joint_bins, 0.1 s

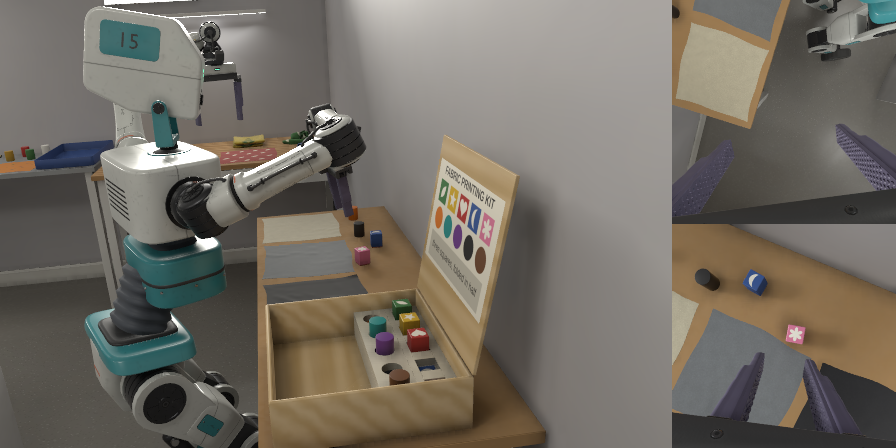R joints 118 33 -101 102 -77 81 79, 484 -108 171, 23 6 -97, -18 -98 -10, 49. L joints 167 49 -137 82 -49 115 -68, 363 380 378, -1 0 -100, -100 0 1, 128. Torso joints 268. Base. Camera -351 -1337 642, 52 79 -33, 82 -56 -5

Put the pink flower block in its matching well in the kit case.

134 126 122 128 127 127 130 98 128 128 128 127 128 129 128 255 127 128 128 128
